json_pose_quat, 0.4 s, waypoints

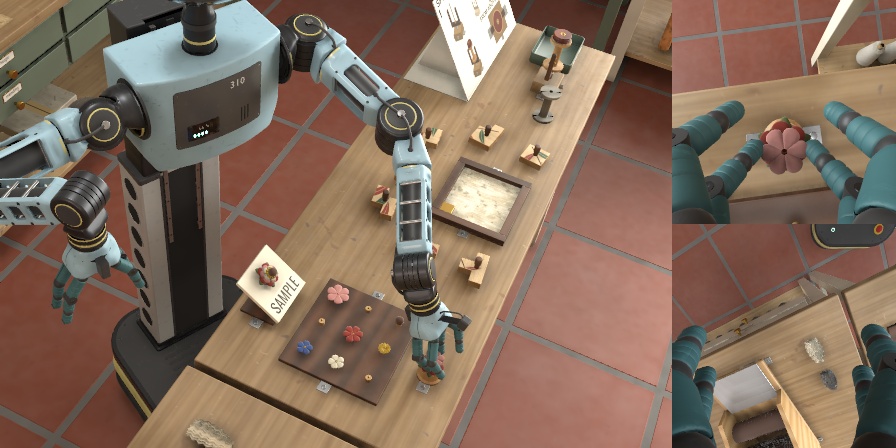R 354 -386 327, 0 0 -100, 0 100 0, 112, tips 19 -66 131, 19 66 131, -19 66 131, -19 -66 131. L 679 152 76, 41 14 -90, 31 -95 0, 58, tips 19 37 131, 19 -37 131, -19 -24 134, -19 25 134. Base. Camera 1248 -692 1508, -50 46 -74, 61 79 8
{"right": {"position": [0.354, -0.386, 0.327], "rotation": [0.001, 0.000, -1.000, -0.001], "gripper": 0.112, "thumb": [0.019, -0.066, 0.131], "index": [0.019, 0.066, 0.131], "middle": [-0.019, 0.066, 0.131], "ring": [-0.019, -0.066, 0.131]}, "left": {"position": [0.679, 0.152, 0.076], "rotation": [0.037, -0.962, -0.154, -0.221], "gripper": 0.058, "thumb": [0.019, 0.037, 0.131], "index": [0.019, -0.037, 0.131], "middle": [-0.019, -0.024, 0.134], "ring": [-0.019, 0.025, 0.134]}, "base": [0.000, 0.000, 0.000]}

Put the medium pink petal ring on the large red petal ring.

{"right": {"position": [0.353, -0.386, 0.327], "rotation": [0.001, 0.000, -1.000, 0.000]}, "left": {"position": [0.678, 0.151, 0.064], "middle": [-0.019, -0.016, 0.132], "ring": [-0.019, 0.016, 0.133]}}
